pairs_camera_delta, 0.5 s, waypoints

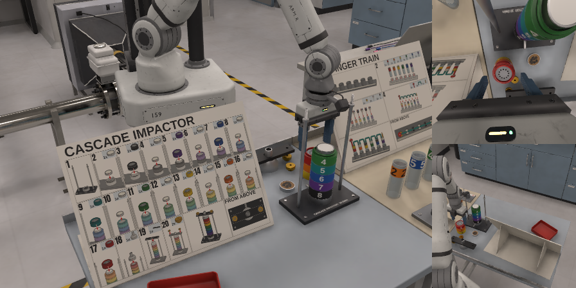R 262 -3 1137, 3 87 50, -87 27 -41, 73. Base. Camera 683, -3 -86 -51

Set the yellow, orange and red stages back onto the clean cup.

position x=+4 y=+73 z=+42 rotation rx=+0.0 ry=+0.1 rz=-0.3 | base forward=+0 left=+0 turn_left=+0.0
